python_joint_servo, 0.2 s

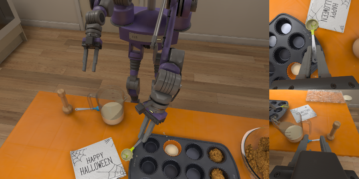R joints 6 16 147 15 32 -14, 540 -205 177, 82 4 -58, 2 -100 -5, 32. L joints -4 68 96 14 66 142, 789 71 98, 32 -25 -91, -62 -79 0, 12. Torso joints 325. Camera 1175 108 756, -68 -12 -72, -17 99 0
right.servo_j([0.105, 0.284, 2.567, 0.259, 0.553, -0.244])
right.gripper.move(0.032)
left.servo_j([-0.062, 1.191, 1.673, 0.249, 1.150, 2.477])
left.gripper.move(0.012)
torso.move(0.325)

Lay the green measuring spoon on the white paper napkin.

left.servo_j([-0.097, 1.222, 1.754, 0.343, 1.035, 2.518])
left.gripper.move(0.008)
